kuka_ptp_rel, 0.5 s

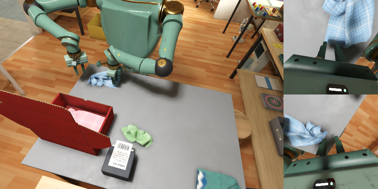R joints 93 46 -102 122 106 -95 59, 399 -181 114, 1 -1 -100, 74 -68 1, 27. L joints 77 14 -101 113 96 -101 50, 326 5 45, 1 -1 -100, -99 -12 -1, 26. Torso joints 307. Base. Camera 920 361 784, -59 -17 -79, -35 93 6

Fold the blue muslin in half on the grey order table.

R: PTP_REL {A1 -0.04, A2 -0.05, A3 0.00, A4 -0.05, A5 -0.04, A6 0.02, A7 0.00}
L: PTP_REL {A1 -1.65, A2 -0.21, A3 -0.66, A4 -1.28, A5 -2.17, A6 0.93, A7 -0.93}
